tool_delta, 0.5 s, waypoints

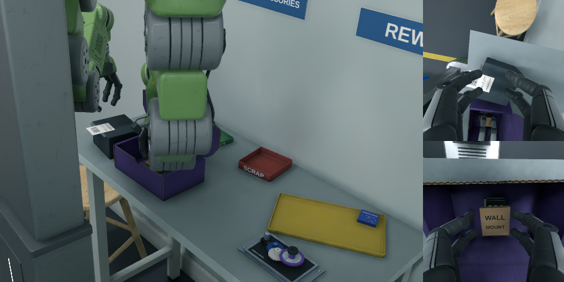R -106 726 1198, 0 100 0, -70 0 71, 64, tips 18 -40 147, 18 40 147, -18 40 147, -18 -40 147. L -293 643 1366, 0 100 0, 61 -1 79, 40, tips 18 28 147, 18 -28 147, -18 -28 147, -18 28 147. Base. Camera 1581, 2 48 87, 100 -5 0

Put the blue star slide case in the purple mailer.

R501406440500500495501t500500500i500500500m500501500r500500500 L500500500500500500499t500500500i500500500m500500500r500500500 B500500500
